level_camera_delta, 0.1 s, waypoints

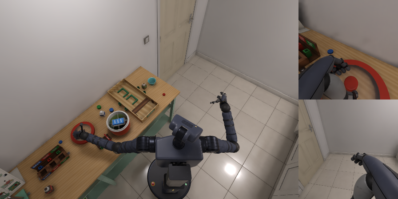R 566 1267 828, -36 74 56, 76 -12 64, 96, tips 15 -26 115, 21 120 115, 4 120 117, -12 120 113, -28 117 92. L -748 1425 588, -12 80 59, 98 0 20, 56, tips 15 -14 125, 21 -84 126, 4 -86 125, -13 -86 122, -27 -88 109. Base. Camera 1501, -4 84 55, 100 5 0

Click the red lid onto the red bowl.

R500500500500500500500t500500500i500500501m500500500r499500501l500500500 L498520508500500500505t500505500i500499500m500500500r500500500l500500500 B500500500
